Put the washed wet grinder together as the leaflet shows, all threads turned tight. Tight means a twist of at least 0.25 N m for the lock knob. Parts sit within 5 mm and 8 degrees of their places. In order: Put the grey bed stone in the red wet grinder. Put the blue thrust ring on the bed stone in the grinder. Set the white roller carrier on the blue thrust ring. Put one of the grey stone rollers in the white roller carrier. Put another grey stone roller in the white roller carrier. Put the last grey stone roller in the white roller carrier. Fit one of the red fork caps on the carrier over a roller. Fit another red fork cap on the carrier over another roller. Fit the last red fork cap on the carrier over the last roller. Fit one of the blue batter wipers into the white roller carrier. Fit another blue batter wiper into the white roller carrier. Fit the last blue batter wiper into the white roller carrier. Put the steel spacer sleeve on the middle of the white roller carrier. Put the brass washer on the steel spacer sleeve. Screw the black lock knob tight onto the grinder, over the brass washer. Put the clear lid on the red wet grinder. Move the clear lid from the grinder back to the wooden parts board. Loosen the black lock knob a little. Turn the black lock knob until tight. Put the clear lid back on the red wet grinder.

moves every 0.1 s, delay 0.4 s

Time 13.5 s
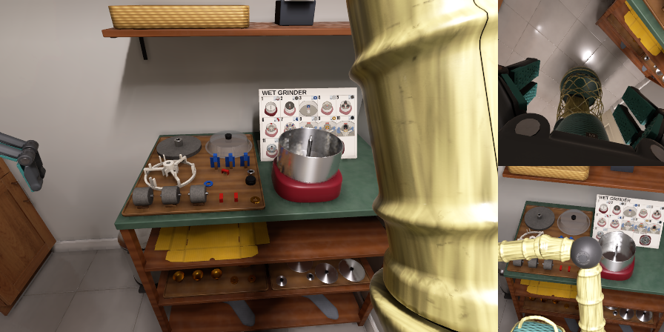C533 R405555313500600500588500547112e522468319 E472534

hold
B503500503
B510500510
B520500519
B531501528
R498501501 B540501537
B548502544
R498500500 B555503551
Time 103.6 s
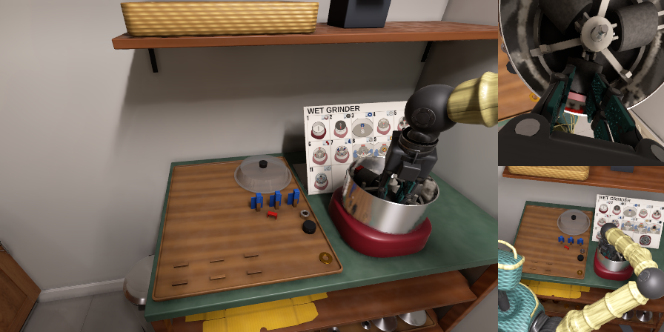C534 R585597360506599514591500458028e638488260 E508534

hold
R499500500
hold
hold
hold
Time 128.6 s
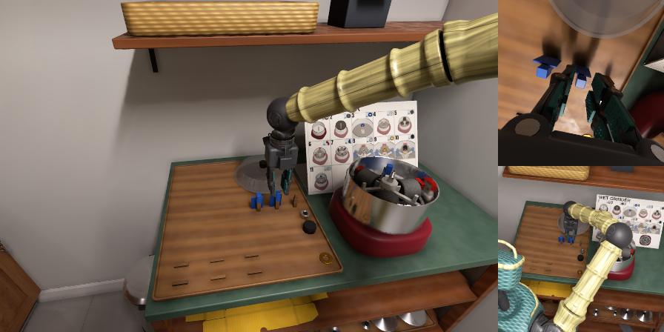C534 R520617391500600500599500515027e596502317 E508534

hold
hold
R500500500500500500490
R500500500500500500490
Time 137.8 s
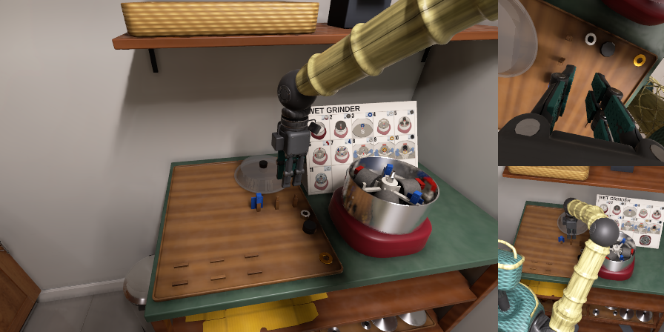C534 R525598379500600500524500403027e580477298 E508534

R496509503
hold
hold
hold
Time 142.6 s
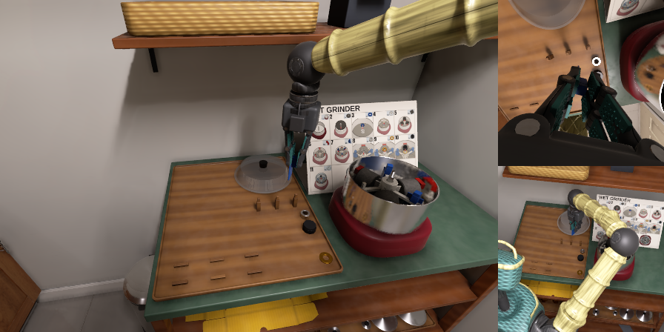C534 R530584384500600500595500468014e604488299 E508534

R520491496499469500500e524514494
R520491496500469500500e524514494
R520491496500469499500e523514493
R520492495500469499500e522514493
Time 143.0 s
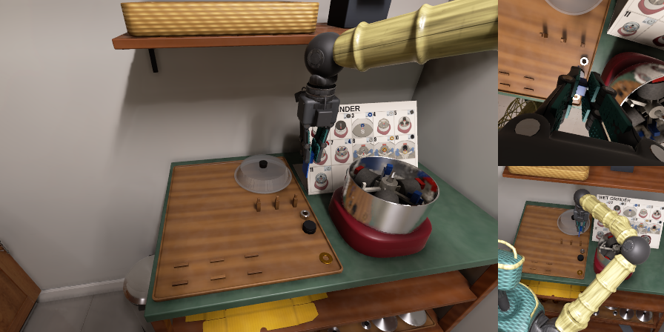C534 R539580382500600500599500515014e617493296 E508534

R521493495500469500500e522514492
R522492495500469500500e521514491
R524492495499469500500e521515491
R524494495499469499500e521515491
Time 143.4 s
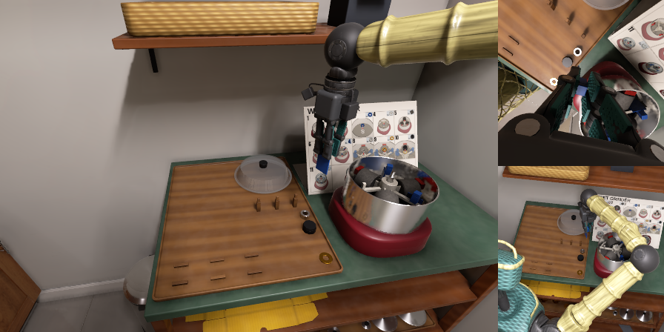C534 R547576381500600500584500554014e627500293 E508534

R526496495500470499500e521516489
R528499495500470500500e522517487
R529505494500472500500e523519487
R528514494500476500500e522520489
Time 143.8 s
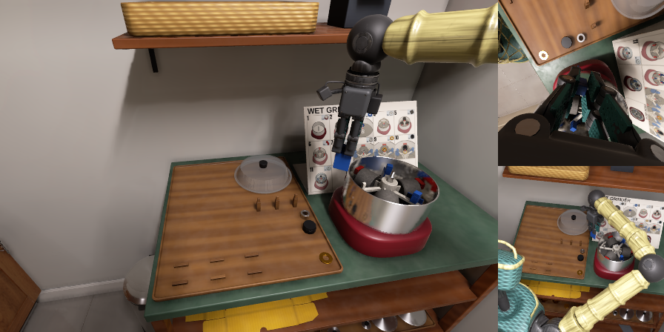C534 R558573378500600500544500590014e637506289 E508534

R519525496500485500500e516518494
R508532498e509515500
R502528500e504511503
R500520500e502507503
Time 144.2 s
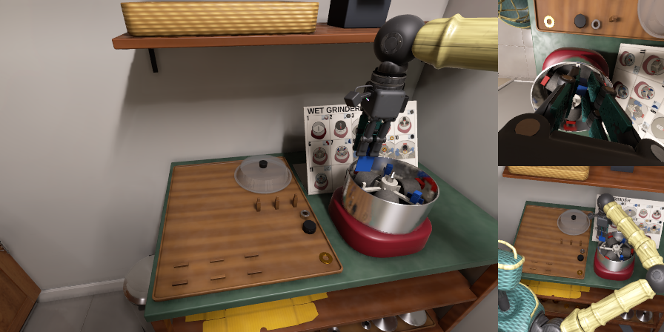C534 R571574376500600501502499600014e647514283 E508534

R499509500e501503502
R499503499
hold
hold
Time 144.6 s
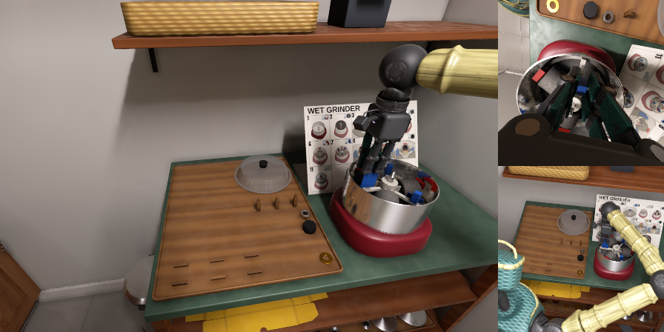C534 R575585375500600500493500600014e652521282 E508534

hold
hold
R499499500
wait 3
R499501500
R498503500500499500500
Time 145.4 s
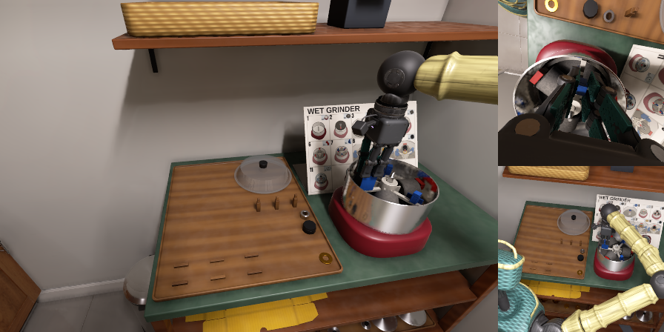C534 R575588375500600501494499600014e653522283 E508534

R498504500500498500500
R499505500
R499505500499499499500
R499505500
R499504500500500500500
R500504499
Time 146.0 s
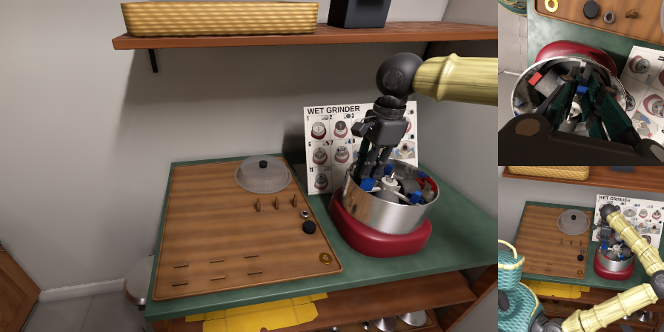C534 R574589375500600501492499600014e652522283 E508534

R500504500
R499505500
R499505500
R500504500
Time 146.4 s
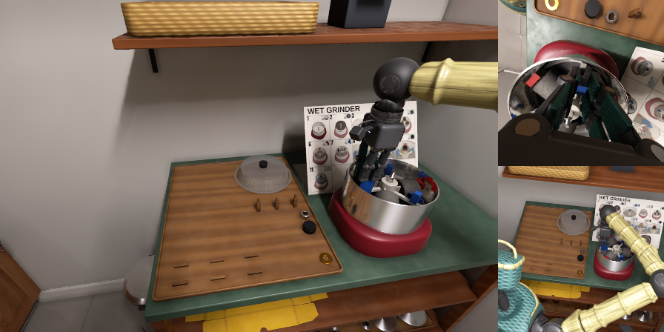C534 R574591375500600500491500600014e652522284 E508534

R500505500
R499506500
R499505500
R499504500
